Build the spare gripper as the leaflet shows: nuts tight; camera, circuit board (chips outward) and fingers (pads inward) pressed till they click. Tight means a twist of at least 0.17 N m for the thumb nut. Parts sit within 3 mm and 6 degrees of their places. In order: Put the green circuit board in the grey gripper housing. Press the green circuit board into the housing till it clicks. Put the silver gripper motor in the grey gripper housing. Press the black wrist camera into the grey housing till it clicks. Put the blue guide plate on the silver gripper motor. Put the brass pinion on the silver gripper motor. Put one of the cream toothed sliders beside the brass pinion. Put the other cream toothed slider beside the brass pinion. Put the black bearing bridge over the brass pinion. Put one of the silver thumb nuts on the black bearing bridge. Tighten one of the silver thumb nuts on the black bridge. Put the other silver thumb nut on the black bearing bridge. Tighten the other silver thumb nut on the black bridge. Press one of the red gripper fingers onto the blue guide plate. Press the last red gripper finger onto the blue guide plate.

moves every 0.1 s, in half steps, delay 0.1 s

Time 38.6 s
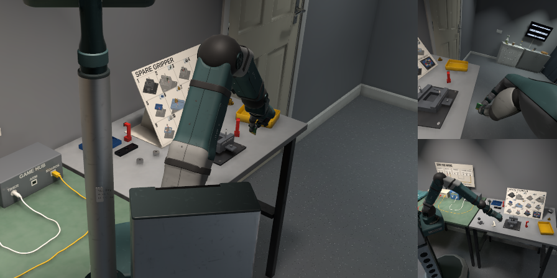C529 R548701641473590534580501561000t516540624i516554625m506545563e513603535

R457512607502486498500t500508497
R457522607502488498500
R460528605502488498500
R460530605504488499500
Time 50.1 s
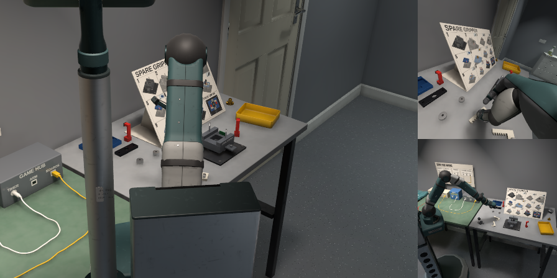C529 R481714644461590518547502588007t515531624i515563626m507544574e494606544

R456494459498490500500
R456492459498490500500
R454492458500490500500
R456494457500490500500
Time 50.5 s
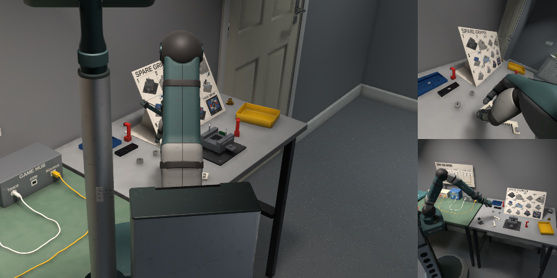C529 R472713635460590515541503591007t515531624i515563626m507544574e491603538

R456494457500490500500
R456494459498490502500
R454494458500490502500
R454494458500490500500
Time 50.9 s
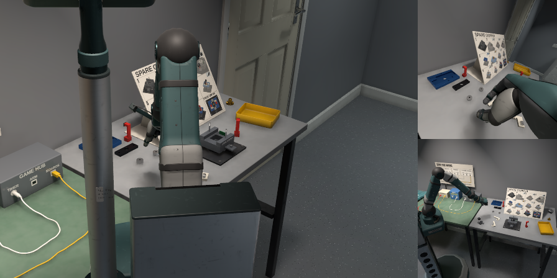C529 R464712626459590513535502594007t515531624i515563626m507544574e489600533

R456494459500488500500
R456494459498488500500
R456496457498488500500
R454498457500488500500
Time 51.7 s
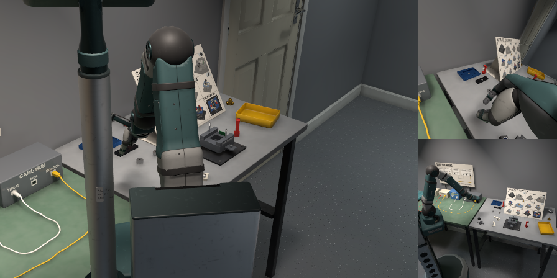C529 R446710608457590506519502598007t515531624i515563626m507544574e486596523

R454500457498486500500
R456500457498488500500
R456500457500486502500
R454500457500486500500
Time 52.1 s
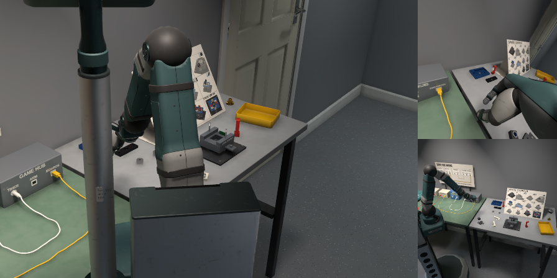C529 R438710600457590502509503600007t515531624i515563626m507544574e485595519

R454500457500486500500
R454498457500486500500
R454498457500486502500
R454500457500486500500
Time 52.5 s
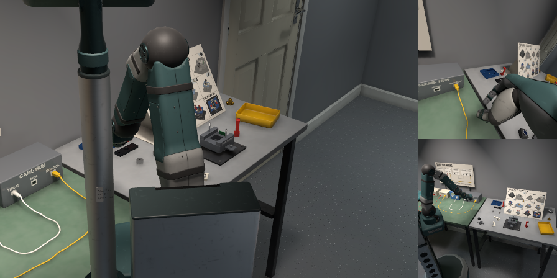C529 R429710591457590498499502600007t515531624i515563626m507544574e483594516

R454500457500486500500
R454500457498486500500
R454500455498486500500
R454500457500484500500
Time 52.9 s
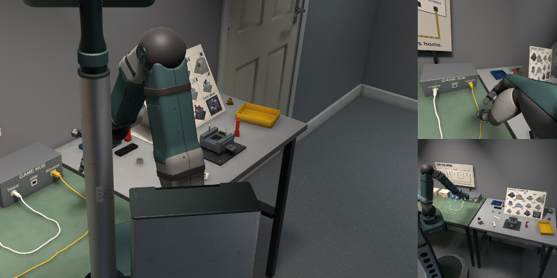C529 R420710582458590493489503599007t515531624i515563626m507544574e482594513

R454500457500484500500
R454500455500486502500
R454498455500486502500
R454498455500484500500
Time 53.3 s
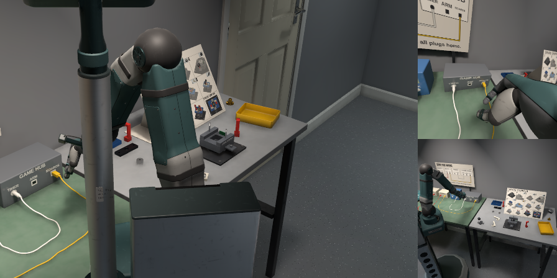C529 R412710573459590488478503598007t515531624i515563626m507544574e480594512

R454500457500484500500
R454500457500486500500
R454500455500486502500
R456500455500486500500
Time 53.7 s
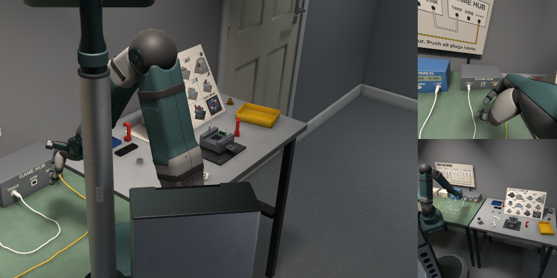C529 R403710564460590484468503595007t515531624i515563626m507544574e478594510

R456500455500486500500
R453498452500484500500
R440498440500480500500
R430498431500478500500
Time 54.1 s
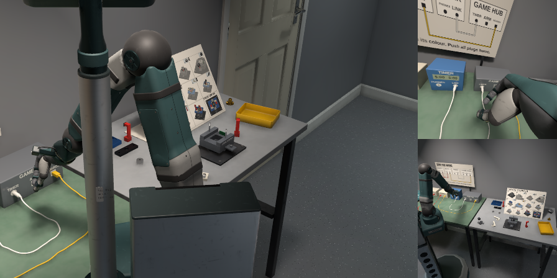C529 R394710555462590480458503591007t515531624i515563626m507544574e475595509

R434500431498480500500
R444500441498484502500
R465500462500490502500
hold
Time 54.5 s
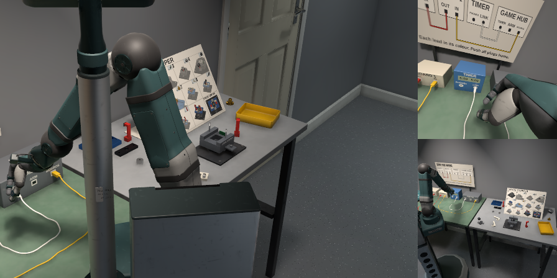C529 R381710542466590474445503584007t515531624i515563626m507544574e470596508

hold
hold
hold
B500500496
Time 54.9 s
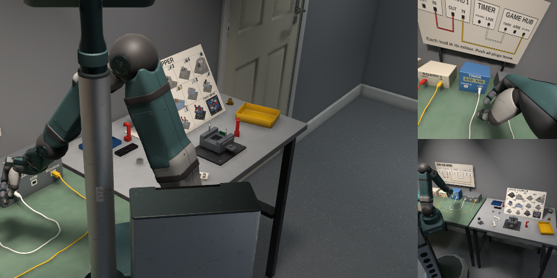C529 R380710540466590474444503583007t515531624i515563626m507544574e469596508

B500500488
B500500479
B500500470
B500500462
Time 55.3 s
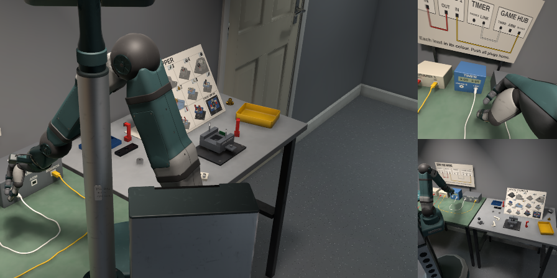C529 R382710545465590475447503585007t515531624i515563626m507544574e470596509

R502500502 B500500454
B500500447
B500500440
B500500434
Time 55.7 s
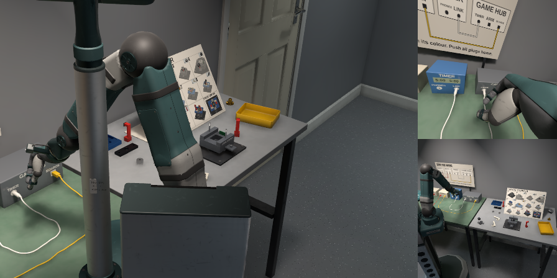C529 R392710560462590480459503591007t515531624i515563626m507544574e473596512

B501500429
B501500424
B501500420
R502498500 B500500417
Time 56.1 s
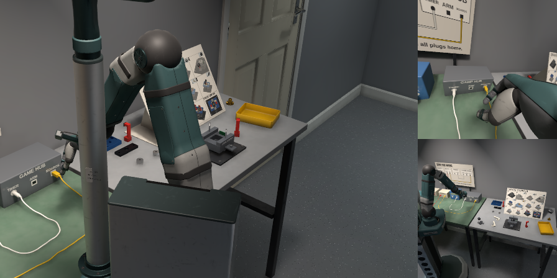C529 R411710581458590489479503598007t515531624i515563626m507544574e480596516

R502498500 B500500415
B500500414
B501500414
B501500414
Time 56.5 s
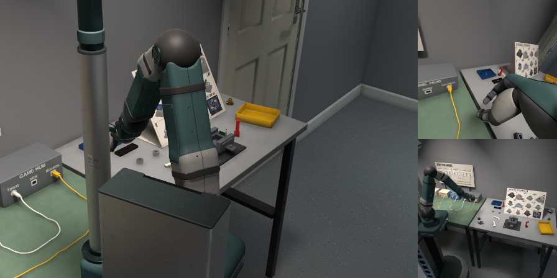C529 R439710599457590499504503600007t515531624i515563626m507544574e490596519

B501500416
B500500419
B500500422
B500500426
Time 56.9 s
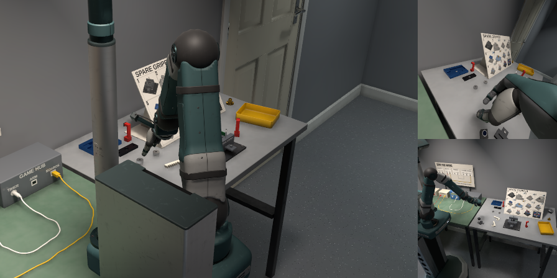C529 R469710610458590510528503596007t515531624i515563626m507544574e499596520

B501500431
B501500437
R500500500 B500500444
B500500451
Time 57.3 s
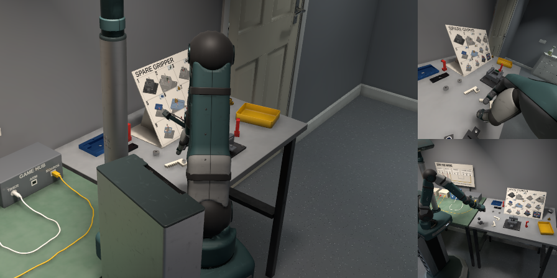C529 R495710613461590518546503589007t515531624i515563626m507544574e508596519

B500500458
R500500500 B501500466
B500500475
B500500484
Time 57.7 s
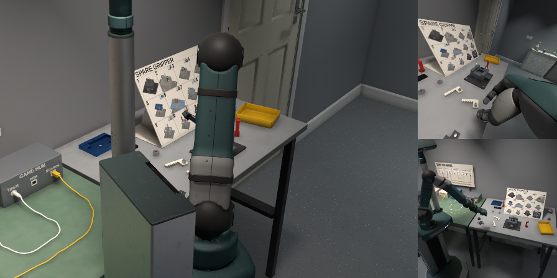C529 R510710613463590522556503583007t515531624i515563626m507544574e512596518

R498500500 B500500492
B504500499
R500500500 B511501503
B521501504
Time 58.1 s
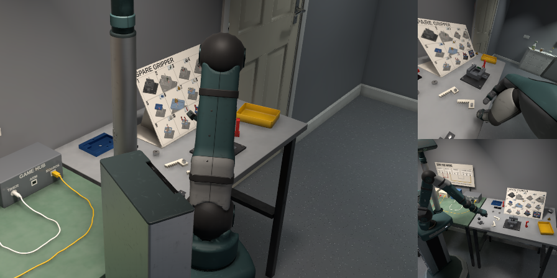C529 R513710613463590523557503582007t515531624i515563626m507544574e514596518

B530501504
B539500503
B547500506
B554501509
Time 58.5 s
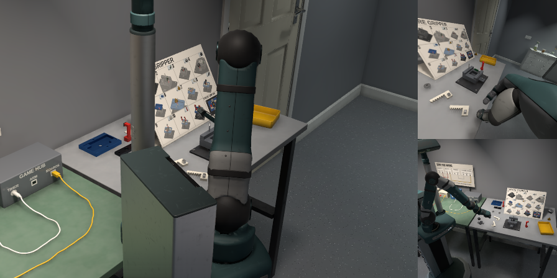C529 R522710620463590522556503583007t515531624i515563626m507544574e523596524

B560501512
B565501511
B569501512
B572501513
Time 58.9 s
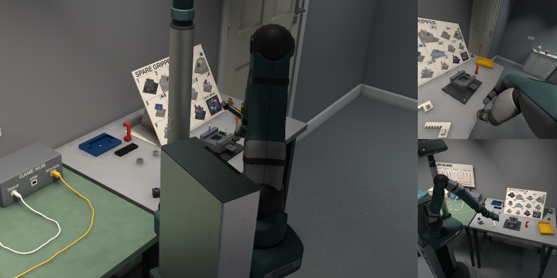C529 R538710635462590521552503585007t515531624i515563626m507544574e542596538

B573501513
B572501513
B571500514
B569500513
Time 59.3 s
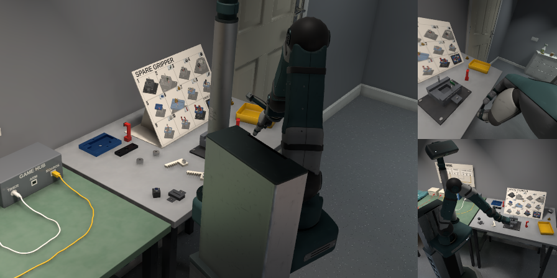C529 R557710653461590519549503587007t515531624i515563626m507544574e565596556

B565500513
B559500513
B553500512
B546500511
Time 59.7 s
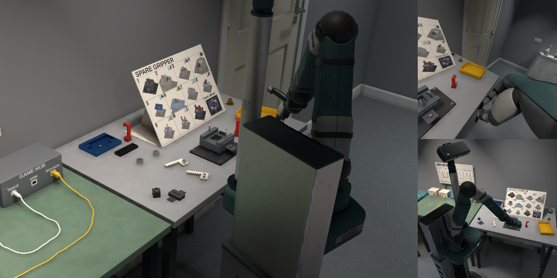C529 R573710669460590517546503589007t515531624i515563626m507544574e585596573

B538500509
B529500506
B520500504
B511500503
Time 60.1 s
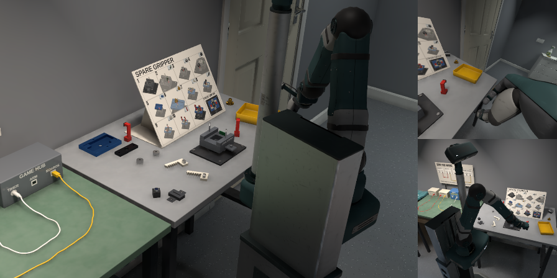C529 R581710678460590517544503590007t515531624i515563626m507544574e597596584

B505500503
B507500506
B515500512
B524500517
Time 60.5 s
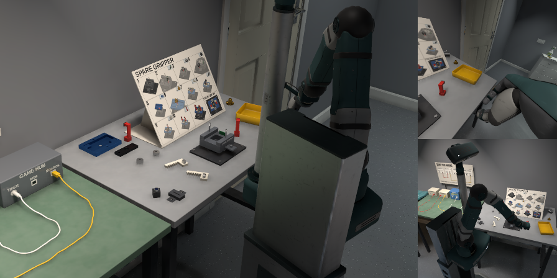C529 R582710680460590516543502590007t515531624i515563626m507544574e599596587

B532501522
B539501526
R498500500 B546501530
B552501534
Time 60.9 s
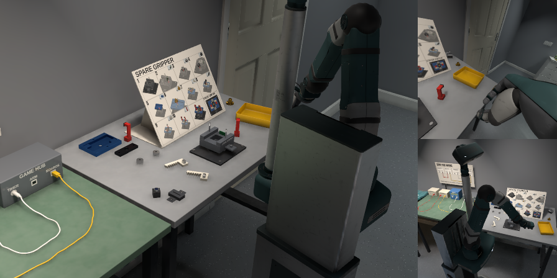C529 R583710689459590514536503593007t515531624i515563626m507544574e606596595

B558502539
B563502543
B567503545
B570503548
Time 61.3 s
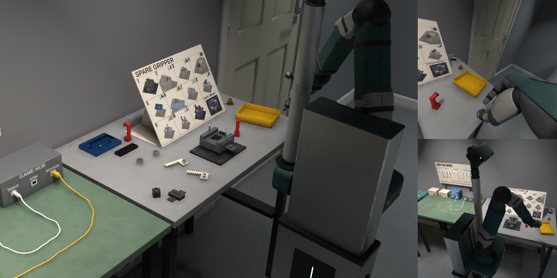C529 R585710704458590509525503597007t515531624i515563626m507544574e618596613

B572503549
R498500500 B574503549
B575504550
B575504550
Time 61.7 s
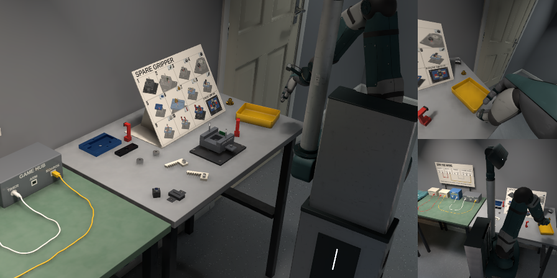C529 R584710723457590502511503599007t515531624i515563626m507544574e629596637

B573503548
B571503546
B568503546
B564503544
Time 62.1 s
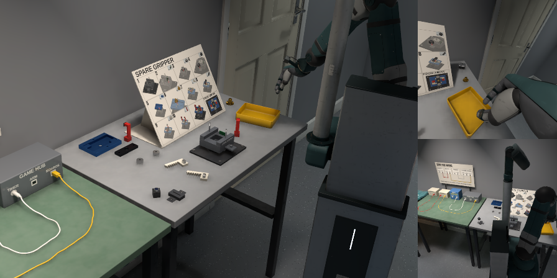C529 R580710742457590496497503600007t515531624i515563626m507544574e637596664

B559503539
B554502535
B548502530
B541502527
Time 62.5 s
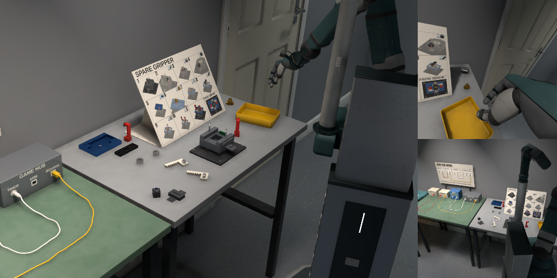C529 R576710756457590491486503599007t515531624i515563626m507544574e641596686

B534501523
R500498498 B526501516
R502498500 B518501511
B510501507
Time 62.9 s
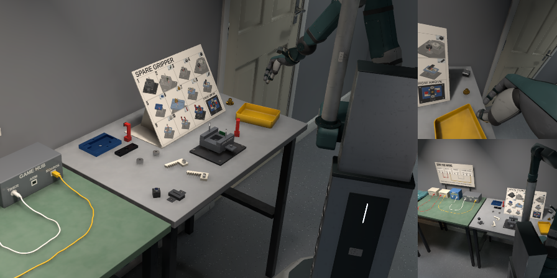C529 R572710764458590489479503598007t515531624i515563626m507544574e642596699

hold
hold
hold
hold
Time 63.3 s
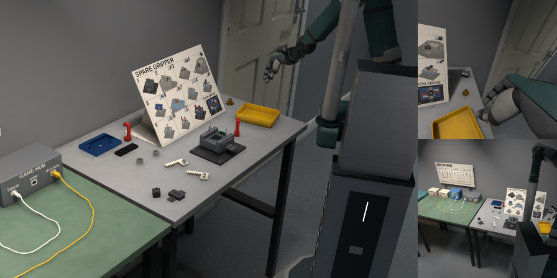C529 R572710765458590489479503598007t515531624i515563626m507544574e643596701

hold
hold
R500500500
hold
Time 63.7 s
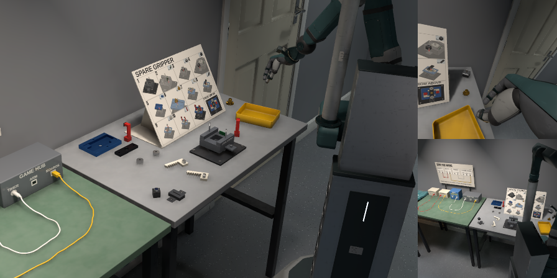C529 R572710765458590488479503598007t515531624i515563626m507544574e643596701

hold
R491482509 B500500500
R477466521500498498500t500499500i500501500
R451470541501494496500
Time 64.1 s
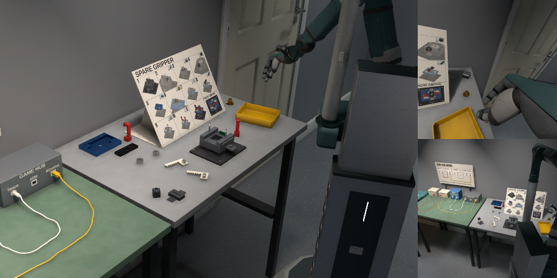C529 R571707766458590488479503598007t515531624i515563626m507544574e643596701

R432486560503494496500t500498500i500502500
R420498571503494496500
R420500571503494496500t500498500i500502500
R421504569503492496500
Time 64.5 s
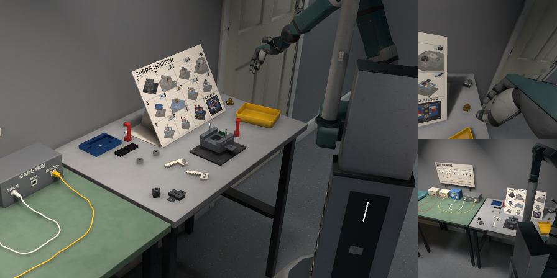C529 R557705778462592487474503597010t515529624i515564626m507544575e636600707

R421510569503494496500
R423524569503494496500
R425534567503494496500
R427544564505494497500
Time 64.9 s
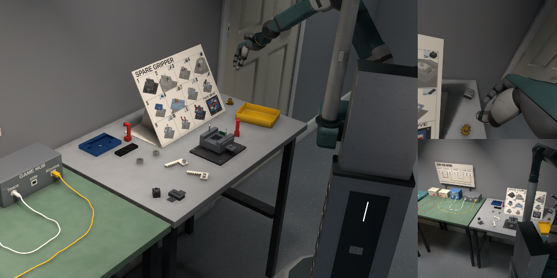C529 R540708792466593486469503595011t515528625i515565626m507544575e624611719

R429548564504494499500
R430550562504494499500
R432552560502494498500
R441554556502496498500
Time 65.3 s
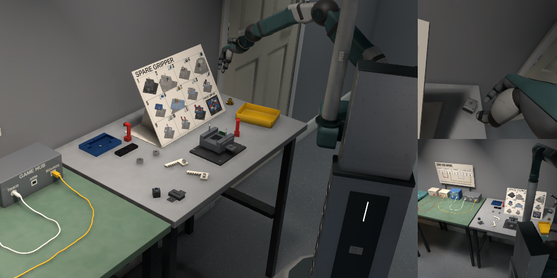C529 R525718805469594486465502594011t515528625i515565626m507544575e613628729

R450554547502496498500
R469552528
R488548512
R497530504
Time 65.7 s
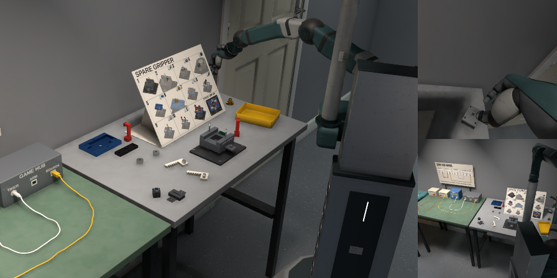C529 R517729813471595486463503593011t515528625i515565626m507544575e605648736

hold
hold
hold
hold
R495518493
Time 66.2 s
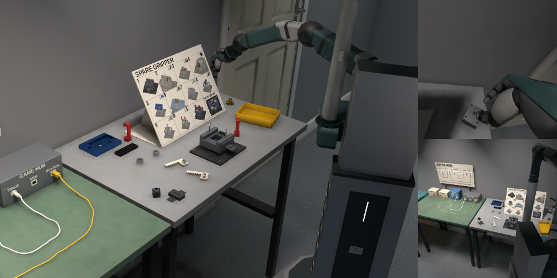C529 R516732813471595486463502593011t515528625i515565626m507544575e605651737

R488534488500500502500
R487540490
R491532495
R494516497
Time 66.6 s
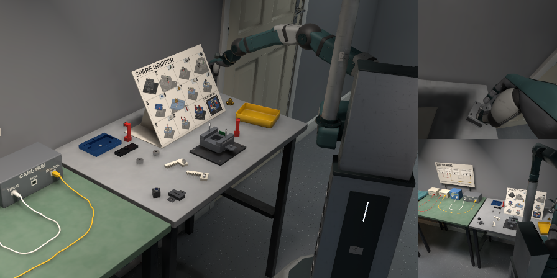C529 R515737812470594486463502593011t515528625i515565626m507544575e603654737

hold
R500500500500500500500
Rt500506500i500494500
hold
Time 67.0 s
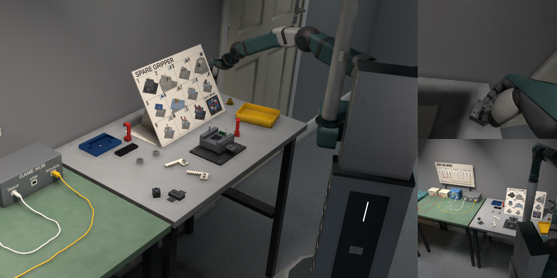C529 R514739811470594486463502593011t515528625i515565626m507544575e603656737

Rt500506500i500494500
Rt500505500i501493500
Rt500505500i501494500
Rt500505500i501493500
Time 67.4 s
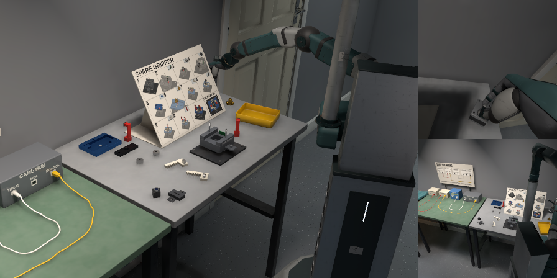C529 R514739811470594486463502593000t515536625i516557626m507544575e603656737

Rt500505500i500498499
Rt501504499i501494498m500500499
R500498498t501507497i502490497m500500497
R500486500t501510496i502487496
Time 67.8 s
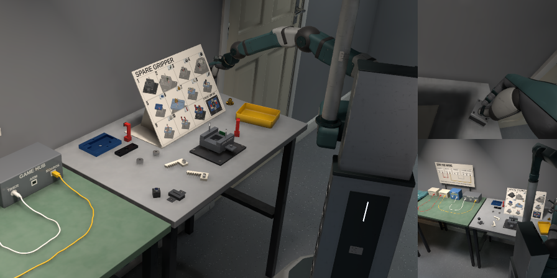C529 R514739811470594486463502593000t515538625i516556626m507544574e603656737

R500474500m500500497
R500466500t501512496m500500497
R502468498m500500497
R500476500m500500497
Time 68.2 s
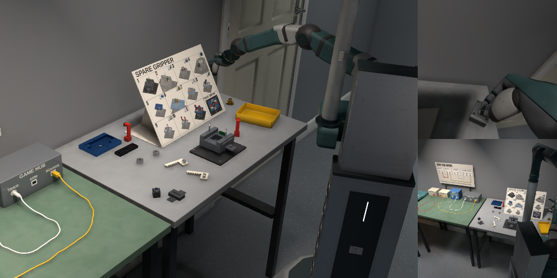C529 R514735811470594486463502593000t515537624i516554626m507544570e603654737

hold
Rt502511497i502488496m500500497
hold
Rm500500497
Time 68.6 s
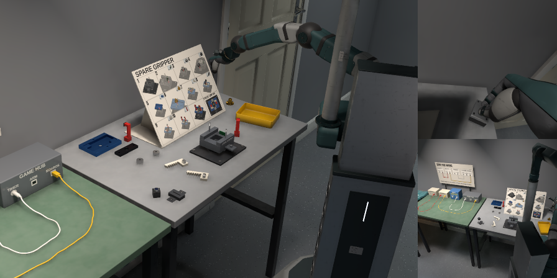C529 R514733811470594486463502593000t515537625i516554626m507544567e604652736

hold
Rt502511496m500500497
hold
R502494498
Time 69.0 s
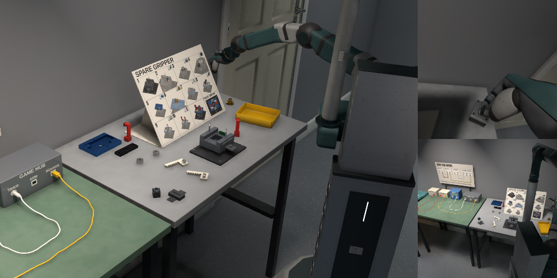C529 R514733811470594486463502593000t515537625i516554626m507544564e604652736

R509472493
R516448486500502502500
R535442471
R551452455500504502500
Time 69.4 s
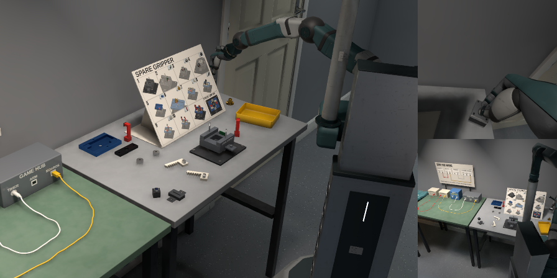C529 R516726810469594486463501593000t515537624i516554626m507544563e605646735

R559460448499504504500
R559464446499504504500
R559466446498504502500
R559466446498504502500
